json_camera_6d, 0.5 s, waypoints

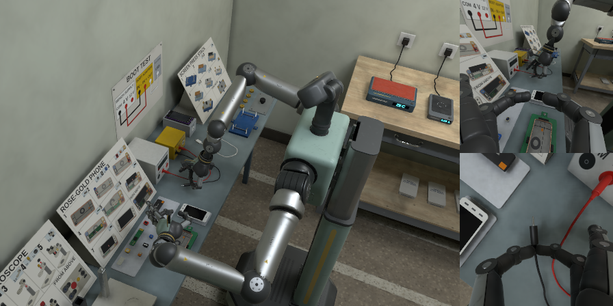R -169 139 1947, -41 74 54, -37 -67 64, 0, tips 0 -11 128, 23 88 140, 0 6 130, -23 98 133. L -197 214 1631, 11 -50 86, 99 17 -3, 16, tips 0 18 129, 23 -102 129, 0 -16 131, -23 -102 129. Base. Camera 1473, 9 -73 -68
{"right": {"position": [-0.169, 0.139, 1.947], "rotation": [-0.834, -0.067, -0.547, -0.367, -0.672, 0.643], "gripper": 0.000, "thumb": [0.000, -0.011, 0.128], "index": [0.023, 0.088, 0.140], "middle": [0.000, 0.006, 0.130], "ring": [-0.023, 0.098, 0.133]}, "left": {"position": [-0.197, 0.214, 1.631], "rotation": [0.131, -0.849, -0.512, 0.985, 0.168, -0.026], "gripper": 0.016, "thumb": [0.000, 0.018, 0.129], "index": [0.023, -0.102, 0.129], "middle": [0.000, -0.016, 0.131], "ring": [-0.023, -0.102, 0.129]}, "base": [0.000, 0.000, 0.000]}

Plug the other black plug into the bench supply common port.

{"right": {"position": [-0.202, 0.105, 1.923], "rotation": [-0.900, -0.267, -0.345, -0.076, -0.683, 0.727], "gripper": 0.000, "thumb": [0.000, -0.008, 0.127], "index": [0.023, 0.084, 0.142], "middle": [0.000, 0.001, 0.128], "ring": [-0.023, 0.086, 0.141]}, "left": {"position": [-0.197, 0.214, 1.630], "rotation": [0.133, -0.849, -0.512, 0.985, 0.169, -0.024], "gripper": 0.016, "thumb": [0.000, 0.018, 0.129], "index": [0.023, -0.103, 0.130], "middle": [0.000, -0.016, 0.131], "ring": [-0.023, -0.103, 0.130]}, "base": [0.000, 0.000, 0.000]}
